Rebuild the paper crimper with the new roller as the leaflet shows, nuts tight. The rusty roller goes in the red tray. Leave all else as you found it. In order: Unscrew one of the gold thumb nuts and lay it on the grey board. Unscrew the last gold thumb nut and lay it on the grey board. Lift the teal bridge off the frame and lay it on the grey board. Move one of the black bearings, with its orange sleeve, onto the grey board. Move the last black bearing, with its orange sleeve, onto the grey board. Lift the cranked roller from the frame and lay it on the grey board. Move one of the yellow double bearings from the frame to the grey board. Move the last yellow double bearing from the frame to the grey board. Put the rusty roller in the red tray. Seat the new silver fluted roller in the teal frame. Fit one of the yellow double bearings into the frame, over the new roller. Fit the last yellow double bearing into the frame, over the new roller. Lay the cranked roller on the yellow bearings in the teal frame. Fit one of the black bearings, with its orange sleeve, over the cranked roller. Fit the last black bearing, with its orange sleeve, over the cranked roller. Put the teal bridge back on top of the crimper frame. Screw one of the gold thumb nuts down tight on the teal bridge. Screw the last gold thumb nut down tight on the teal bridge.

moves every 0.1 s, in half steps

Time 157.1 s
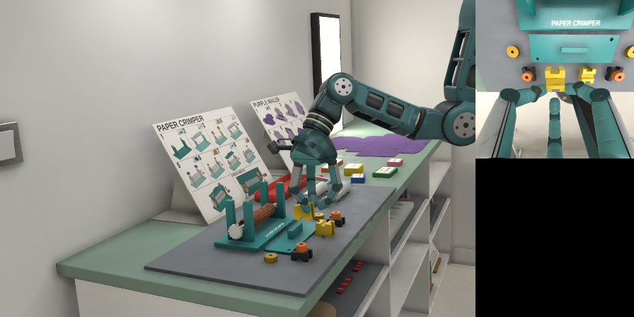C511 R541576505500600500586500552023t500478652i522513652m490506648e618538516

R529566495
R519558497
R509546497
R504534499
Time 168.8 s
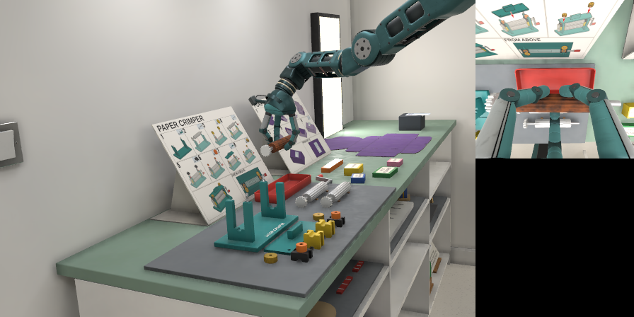C511 R529561624488599507585507552028t500481650i515509650m474515653e591496577

hold
R502500500
R502510498e502514500
R500524498e500530500
R500540498e500540502
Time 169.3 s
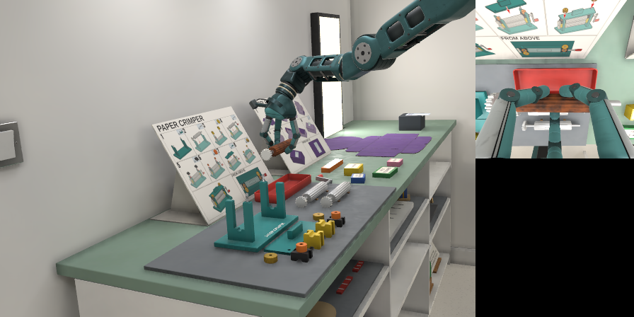C511 R529565624488599507585507552028t500481650i515509650m474515653e591499577

R500550500e497538504
R500550500e499536504
R500540500e500538502
R500536500e500540502
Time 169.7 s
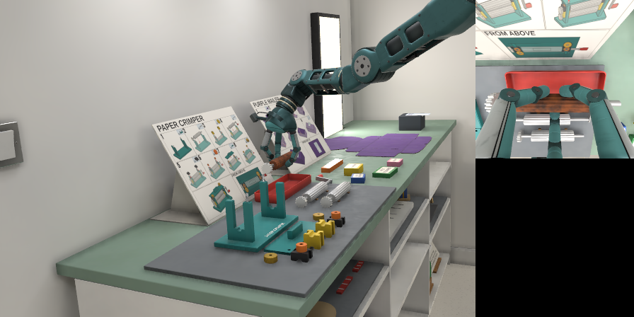C511 R529574624488599507585507552028t500481650i515509650m474515653e591507577

R500538500e500540502
R500540500e500544500
R500540500e500546500
R502542498e502546500
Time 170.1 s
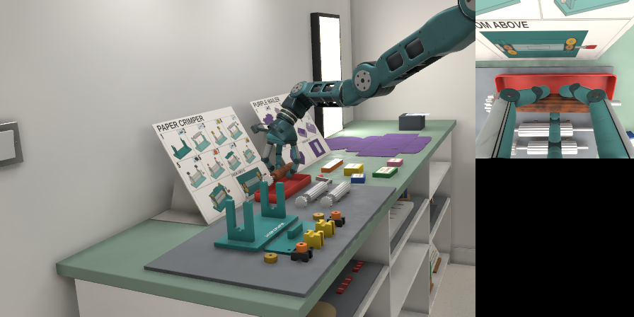C511 R529584624488599507585507552028t500481650i515509650m474515653e591516577

R500540500e500542500
R500542500e500542502
R500538500e500546500
R500526498e502548498
